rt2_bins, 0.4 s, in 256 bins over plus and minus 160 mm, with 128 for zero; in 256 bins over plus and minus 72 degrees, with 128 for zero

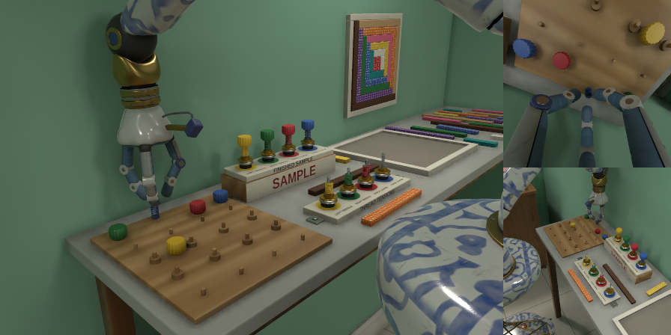R 565 256 56, -1 -2 -100, -10 100 -2, 23, tips 0 -20 147, 17 10 147, -17 10 146. Base. Camera -80 468 314, 80 -51 -32, -54 -84 -4

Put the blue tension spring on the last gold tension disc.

0 129 131 125 128 128 129 212 128 128 128 128 128 128 128 128 128 128 128 128
